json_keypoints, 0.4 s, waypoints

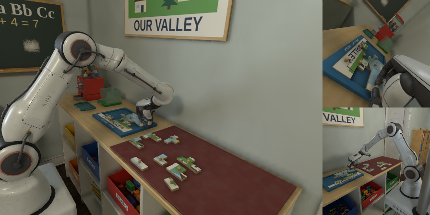R 654 168 25, 16 20 -97, 6 98 21, 0, tips 25 52 154, 26 80 156, 9 64 89, -15 61 79, -31 59 72. Base. Camera 50 -639 479, 63 70 -33, 75 -65 5
{"arm": {"points": [634.9, 144.0, 140.9, 653.2, 157.7, 22.7, 654.4, 177.3, 26.8], "thumb": [25.2, 51.9, 153.8], "index": [26.2, 80.0, 156.1], "middle": [9.2, 64.0, 89.2], "ring": [-14.6, 60.6, 79.3], "little": [-31.2, 59.4, 72.4]}, "base": [0.0, 0.0, 0.000]}

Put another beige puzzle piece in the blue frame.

{"arm": {"points": [650.2, 160.5, 137.3, 654.0, 157.6, 17.0, 655.5, 177.9, 18.3], "thumb": [25.3, 55.0, 153.7], "index": [26.2, 76.0, 155.1], "middle": [9.2, 63.6, 89.2], "ring": [-14.6, 60.8, 79.0], "little": [-30.4, 59.3, 72.5]}, "base": [-0.1, 0.0, 0.000]}
